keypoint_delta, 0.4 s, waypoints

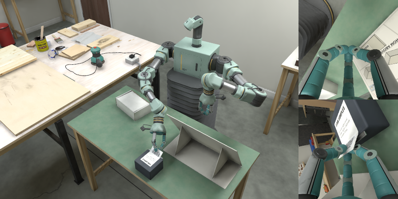R -7 1144 995, -9 56 -83, 44 77 47, 0, tips 0 -11 146, 6 2 147, -6 1 147. L 299 1067 1210, 0 100 0, 42 0 -91, 0, tips 0 8 146, 7 -3 147, -6 -3 147. Base. Camera 1236, -3 62 79, 100 4 0

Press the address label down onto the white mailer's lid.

R499489501499496498503503502t500510495i484492490m516492490 L500500500t500497498i496503497m504503497 B500500500
